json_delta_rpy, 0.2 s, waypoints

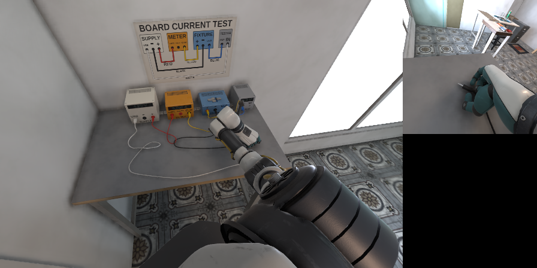R 317 -595 3, 10 -30 -95, -95 -32 0, 12, tips 17 28 106, 17 66 108, 7 43 74, -10 40 66, -22 39 60. Base. Head -40 49. Camera 52 -56 685, 50 -42 -75, -64 -77 0

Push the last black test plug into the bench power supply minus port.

{"arm": {"position": {"x": -0.1, "y": -0.6, "z": -9.2}, "rotation": {"roll": 0.0, "pitch": 0.0, "yaw": 0.1}, "thumb": {"thumb_x": 0.0, "thumb_y": -0.2, "thumb_z": 0.0}, "index": {"index_x": -0.1, "index_y": -0.7, "index_z": -0.1}, "middle": {"middle_x": -0.4, "middle_y": 0.1, "middle_z": -0.3}, "ring": {"ring_x": 0.0, "ring_y": 0.0, "ring_z": -0.2}, "little": {"little_x": 0.1, "little_y": 0.1, "little_z": -0.2}}}
